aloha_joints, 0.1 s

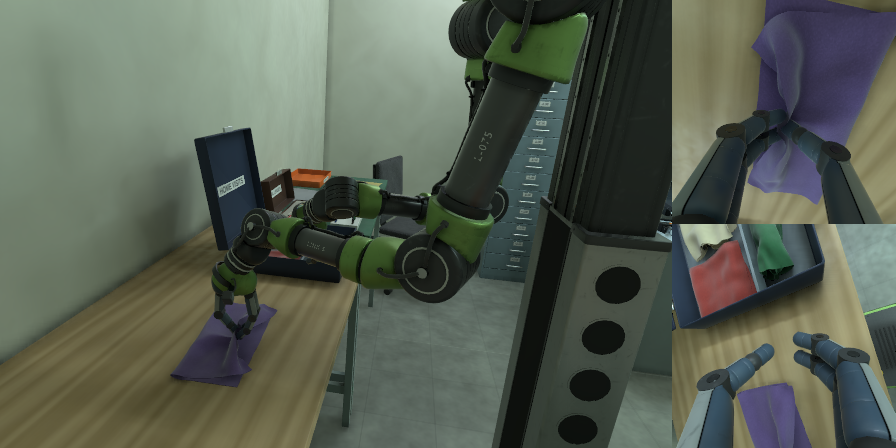R joints -26 -13 112 -51 -68 -141, 451 -200 947, 16 -41 -90, -95 20 -26, 20, tips 0 -19 145, 12 18 146, -12 18 147. L joints -25 7 84 -22 -60 -141, 533 48 863, -3 -2 -100, 99 14 -4, 0, tips 0 4 146, 12 -6 147, -12 -6 147. Torso joints 745. Base. Camera 219 775 1356, 15 -94 -31, -98 -17 5
[-0.430, 0.128, 1.465, -0.386, -1.041, -2.459, 0.00, 0.000, 0.004, 0.146, 0.012, -0.006, 0.147, -0.012, -0.006, 0.147, -0.446, -0.228, 1.956, -0.886, -1.181, -2.468, 0.16, 0.000, -0.019, 0.145, 0.012, 0.018, 0.146, -0.012, 0.018, 0.147, 0.745, 0.000, 0.000, 0.000]

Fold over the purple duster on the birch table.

[-0.429, 0.134, 1.494, -0.370, -1.091, -2.482, 0.00, 0.000, -0.028, 0.124, 0.012, 0.020, 0.132, -0.012, 0.020, 0.132, -0.446, -0.228, 1.956, -0.886, -1.181, -2.468, 0.16, 0.000, -0.019, 0.145, 0.012, 0.018, 0.147, -0.012, 0.018, 0.147, 0.745, 0.000, 0.000, 0.000]
